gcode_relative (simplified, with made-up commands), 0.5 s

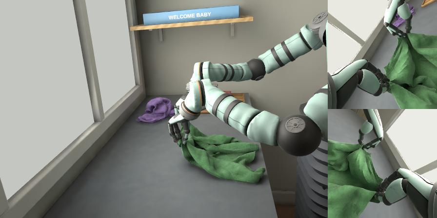R 595 -27 880, 2 2 -100, 81 59 3, 0, tips 12 27 104, 17 37 103, 6 38 104. L 590 130 878, 0 0 -100, -90 43 0, 0, tips 13 -26 104, 18 -38 104, 5 -39 105. Base. Camera 438 987 1290, 21 -92 -32, -98 -19 -9

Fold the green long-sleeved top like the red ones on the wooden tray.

T1 G91 G1 X43.1 Y-0.1 Z-41.7 A0.9 B-1.5 C-1.1 S0.0
T2 G91 G1 X42.4 Y0.8 Z-41.0 A0.0 B0.0 C0.0 S0.0
